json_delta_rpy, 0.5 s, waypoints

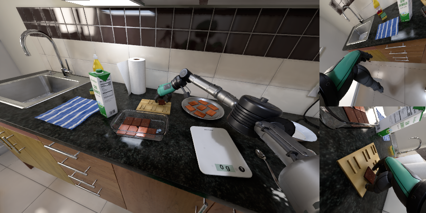R 721 -251 936, 41 -6 -91, 17 99 1, 33, tips 15 14 125, 15 80 125, 7 43 74, -10 41 66, -22 39 60. L 350 426 1138, 0 0 -100, -100 0 0, 96, tips 15 12 123, 21 -106 124, 4 -106 125, -13 -107 122, -28 -104 102. Base. Head -19 25. Camera 153 -29 1295, 79 -29 -55, -32 -95 5

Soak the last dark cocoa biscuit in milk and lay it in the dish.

{"right": {"position": {"x": 0.3, "y": 1.1, "z": -1.1}, "grip": 0.26, "thumb": {"thumb_x": 0.0, "thumb_y": 5.0, "thumb_z": 0.0}, "index": {"index_x": 1.0, "index_y": -5.0, "index_z": 0.0}, "middle": {"middle_x": 0.0, "middle_y": 0.4, "middle_z": -0.4}, "ring": {"ring_x": 0.0, "ring_y": 0.1, "ring_z": -0.3}, "little": {"little_x": 0.2, "little_y": -0.1, "little_z": 0.0}}, "left": {"position": {"x": 0.0, "y": 0.1, "z": -0.2}}}
